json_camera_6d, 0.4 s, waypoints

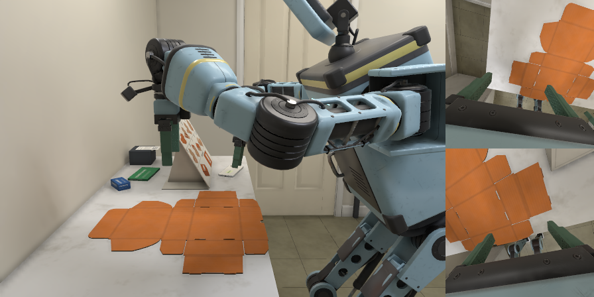R 51 54 1189, -16 99 4, 15 -2 99, 110. L -114 10 740, 0 97 23, -1 -23 97, 110. Base. Camera 1223, -1 -97 -23
{"right": {"position": [0.051, 0.054, 1.189], "rotation": [-0.976, -0.163, 0.145, 0.150, -0.017, 0.989], "gripper": 0.110}, "left": {"position": [-0.114, 0.010, 0.740], "rotation": [-1.000, 0.006, -0.005, -0.006, -0.231, 0.973], "gripper": 0.110}, "base": [0.000, 0.000, 0.000]}

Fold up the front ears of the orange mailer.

{"right": {"position": [0.086, 0.058, 1.199], "rotation": [-0.994, -0.023, 0.103, 0.106, -0.221, 0.970], "gripper": 0.110}, "left": {"position": [-0.114, 0.010, 0.740], "rotation": [-1.000, 0.006, -0.005, -0.006, -0.231, 0.973], "gripper": 0.110}, "base": [0.000, 0.000, 0.000]}
